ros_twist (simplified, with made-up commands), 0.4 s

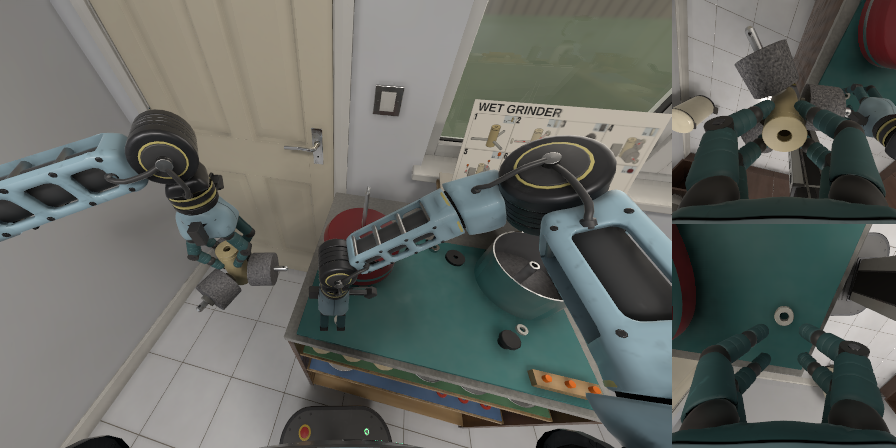R 355 9 885, 0 5 -100, -100 0 0, 31, tips 19 -23 131, 19 23 131, -19 24 131, -19 -23 131. L 387 201 1091, 0 0 -100, 11 -99 0, 18, tips 19 18 130, 19 -17 130, -19 -16 130, -19 16 130. Base. Camera 136 2 1444, 68 -1 -73, -1 -100 0

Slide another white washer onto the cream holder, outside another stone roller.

right_twist: {linear: {x: 0.000, y: 0.000, z: -0.064}, angular: {x: 0.00, y: 0.00, z: 0.00}}
right_gripper: {position: 0.030}
right_thumb: {thumb_x: 0.000, thumb_y: 0.000, thumb_z: 0.000}
right_index: {index_x: 0.000, index_y: 0.000, index_z: 0.000}
right_middle: {middle_x: 0.000, middle_y: 0.000, middle_z: 0.000}
right_ring: {ring_x: 0.000, ring_y: 0.000, ring_z: 0.000}
left_twist: {linear: {x: 0.000, y: 0.000, z: 0.000}, angular: {x: 0.00, y: 0.00, z: 0.00}}
left_gripper: {position: 0.003}
left_thumb: {thumb_x: 0.000, thumb_y: 0.000, thumb_z: 0.000}
left_index: {index_x: 0.000, index_y: 0.000, index_z: 0.000}
left_middle: {middle_x: 0.000, middle_y: 0.000, middle_z: 0.000}
left_ring: {ring_x: 0.000, ring_y: 0.000, ring_z: 0.000}
cmd_vel: {linear: {x: 0.000, y: 0.000}, angular: {z: 0.000}}
